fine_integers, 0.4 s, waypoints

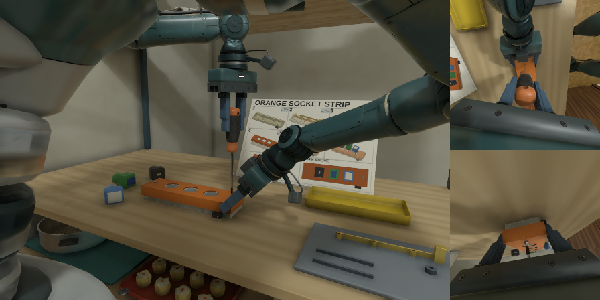R 460 -111 31, 14 66 -73, -98 21 1, 78. L 461 -106 212, -1 -1 -100, -84 55 0, 33. Base. Camera -140 -244 281, 95 25 -20, 25 -97 1
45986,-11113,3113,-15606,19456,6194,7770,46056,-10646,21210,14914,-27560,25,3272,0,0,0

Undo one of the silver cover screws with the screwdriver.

45990,-11116,3132,-15611,19451,6193,6775,46135,-10614,21407,1333,-31295,-142,0,-22,-11,-1
